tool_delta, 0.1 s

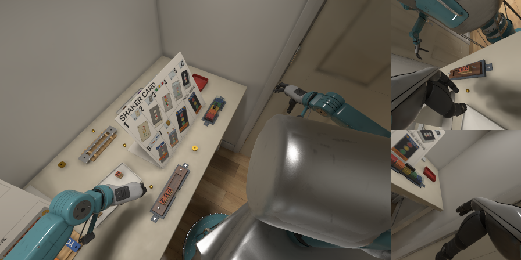R 432 597 560, 5 92 38, -46 -32 83, 96, tips 15 -12 123, 21 106 124, 4 106 125. L -186 636 151, -15 94 30, -94 -4 -34, 18, tips 15 -24 124, 15 -70 125, 7 -43 74. Base. Camera 1528, 4 84 54, 100 -4 0

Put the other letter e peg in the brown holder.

R500500500500500500500t500500500i500500500m500500500 L493542504493499466499t500500500i500501500m500500501 B500500500
